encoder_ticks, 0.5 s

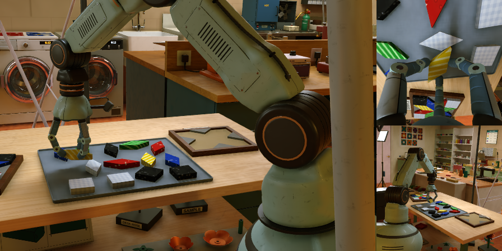R joints 28 34 84 5 54 -113, 484 -259 911, -1 0 -100, 12 99 0, 41, tips 0 -30 146, 24 14 147, -24 14 147. Torso joints 244. Base. Camera 82 788 1314, 10 -95 -29, -99 -11 4
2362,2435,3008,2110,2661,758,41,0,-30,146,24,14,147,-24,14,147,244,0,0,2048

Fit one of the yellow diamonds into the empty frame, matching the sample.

2545,2407,3063,2137,2654,836,26,0,-24,145,18,10,144,-18,10,144,244,0,0,2048
